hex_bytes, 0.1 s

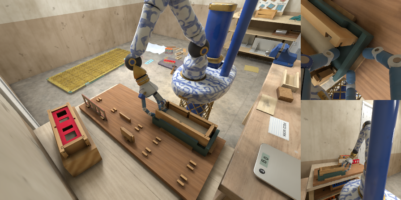R 34 477 480, 44 82 -37, -62 58 53, 46, tips 0 -31 147, 27 16 146, -27 15 147. Base. Camera 544, -1 65 76, 100 1 0

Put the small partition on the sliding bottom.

7FE81A7C7800800800AFE80081D8007E67EC8008197F2801800800800
